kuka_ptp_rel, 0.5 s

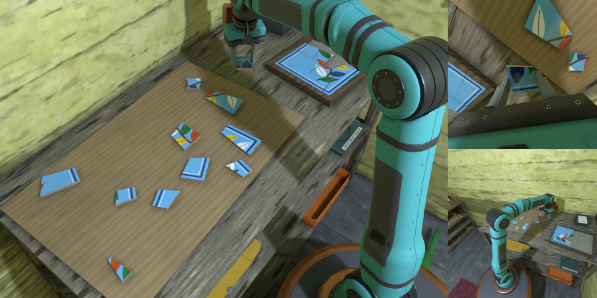R joints 16 11 94 0 75 13, 736 -185 90, 0 1 -100, 48 88 1, 52. Camera 51 563 856, 47 -46 -76, -70 -72 0

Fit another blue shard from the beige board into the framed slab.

PTP_REL {A1 10.76, A2 2.98, A3 -3.50, A4 -0.03, A5 0.65, A6 -24.25}
GRIP(47.5)
